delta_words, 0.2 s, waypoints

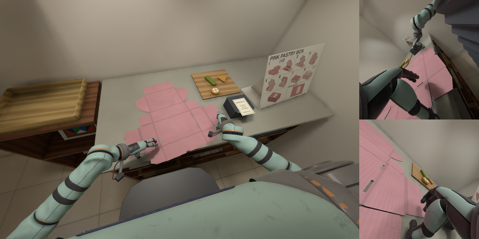R 222 578 341, 2 97 24, 12 -24 96, 29, tips 13 11 91, 13 68 91, 5 37 62. L -140 558 177, 19 97 15, -77 24 -59, 81, tips 13 10 103, 18 -89 104, 3 -90 105. Base. Head -14 53. Camera 1398, 2 85 53, 100 -2 0

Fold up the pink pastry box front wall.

R down 7 tipaway 0 open 1t499499500i500500500m500500500 L down 8 tipaway 0i500500500m500500500
